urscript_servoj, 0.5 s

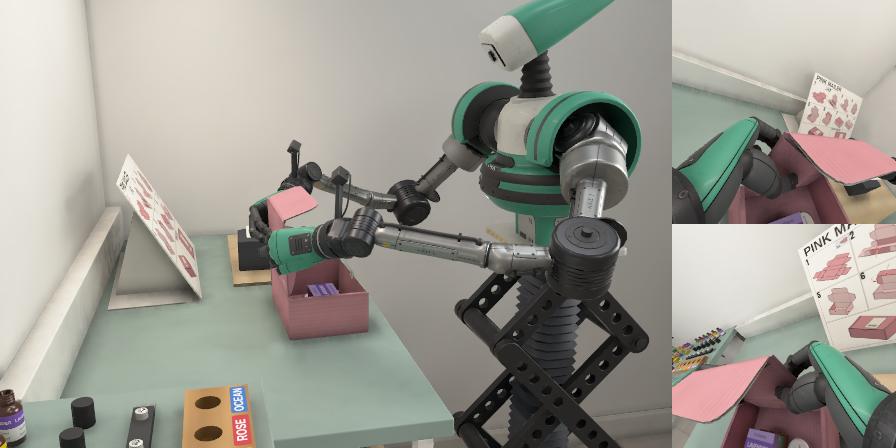R joints 37 24 -25 94 66 -53 52, 580 -22 1016, -5 91 -40, 99 0 -15, 1, tips 14 38 123, 22 53 124, 4 56 124, -11 43 56, -22 42 51. L joints 45 55 -44 98 98 -31 40, 572 123 1026, 2 -91 -42, -100 -4 3, 24, tips 14 -20 125, 24 -58 125, 7 -60 126, -9 -40 66, -21 -39 60. Torso joints 285. Base. Camera 685 1295 1377, -17 -95 -25, -98 18 -1
servoj([0.6431, 0.4248, -0.4361, 1.6423, 1.1536, -0.9320, 0.9040]) # right
rq_move(251) # right
set_thumb([0.014, 0.038, 0.123]) # right
set_index([0.022, 0.053, 0.124]) # right
set_middle([0.004, 0.056, 0.124]) # right
set_ring([-0.011, 0.043, 0.056]) # right
set_little([-0.022, 0.042, 0.051]) # right
servoj([0.7915, 0.9604, -0.7757, 1.7144, 1.7087, -0.5436, 0.7050]) # left
rq_move(191) # left
set_thumb([0.014, -0.020, 0.125]) # left
set_index([0.024, -0.058, 0.125]) # left
set_middle([0.007, -0.060, 0.126]) # left
set_ring([-0.009, -0.040, 0.066]) # left
set_little([-0.021, -0.039, 0.060]) # left
set_torso([0.285])
set_base([0.000, 0.000, 0.0000])

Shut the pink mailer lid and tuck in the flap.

servoj([0.6382, 0.4218, -0.4453, 1.6305, 1.1457, -0.9358, 0.9025]) # right
rq_move(255) # right
set_thumb([0.021, 0.075, 0.102]) # right
set_index([0.019, 0.035, 0.115]) # right
set_middle([0.005, 0.038, 0.115]) # right
set_ring([-0.011, 0.044, 0.055]) # right
servoj([0.7966, 0.9551, -0.7764, 1.7064, 1.7070, -0.5461, 0.7057]) # left
rq_move(255) # left
set_thumb([0.017, -0.056, 0.113]) # left
set_index([0.020, -0.041, 0.117]) # left
set_middle([0.005, -0.041, 0.115]) # left
set_ring([-0.009, -0.040, 0.061]) # left
set_little([-0.020, -0.039, 0.056]) # left
